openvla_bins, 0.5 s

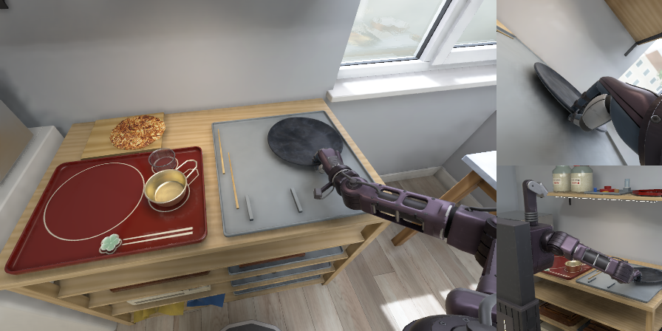R 219 -12 716, -9 8 99, -14 -99 7, 3, tips 13 25 104, 18 40 105, 2 42 103, -12 41 103, -23 40 92. Base. Head -10 48. Camera 1381, 0 -66 -75

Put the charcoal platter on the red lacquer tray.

127 79 94 122 129 128 0 128 128 128 128 128 128 128 128 128 128 128 128 128 128 128 128 128 128 128 128
